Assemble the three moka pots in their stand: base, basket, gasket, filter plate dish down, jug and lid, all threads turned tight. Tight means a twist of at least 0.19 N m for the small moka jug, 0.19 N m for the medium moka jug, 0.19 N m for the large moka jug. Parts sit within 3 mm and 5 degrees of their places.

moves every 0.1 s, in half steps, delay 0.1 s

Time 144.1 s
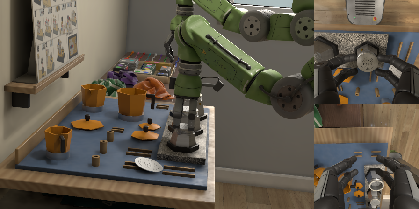C515 R530575692500600499599500489045t519470647i518531646m482530647r482470646e585537643 L528601576500600500488500401042t519530630i518472630m482472630r482528630e586564532

L499484494t500505506i500491508m500490508r500509508
L497466488500502502500t500508512i500490512m500489512r500510512
L483464460500506504500t500507511i500490511m500490511r500508511
L468474423501512508500
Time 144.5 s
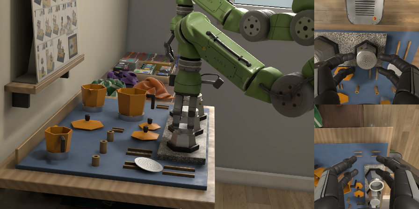C515 R530575692500600499599500489045t519470647i518531646m482530647r482470646e585537643 L527598575499600500487500401057t519536636i518463637m482463638r482538638e586562532

L453490399500516514500t500503503r500501502
L446504392500518516500t500501501
L442530408498520518500t500500499
L443556430498522520500t500501499
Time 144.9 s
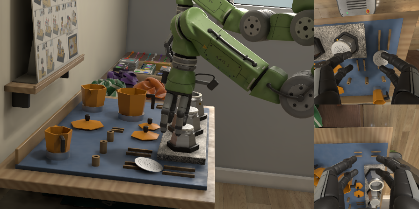C515 R531575692500600499599500489045t519470647i518531646m482530647r482470646e585537643 L518595558491600502477500403067t519541644i518458643m482458643r482541643e589562528

L452568457496520519500
L465564474498514514500
L480550488499508508500
L493536495
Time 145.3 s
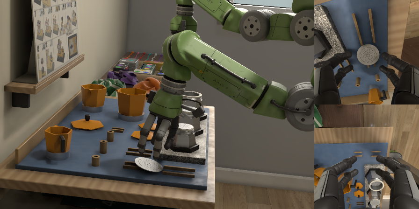C515 R530575692500600499599500489045t519470647i518531646m482530647r482470646e585537643 L508608547481598503464495407067t519542643i518458643m482458643r482541643e591568526

L500520498
L502510500500500502500
hold
hold
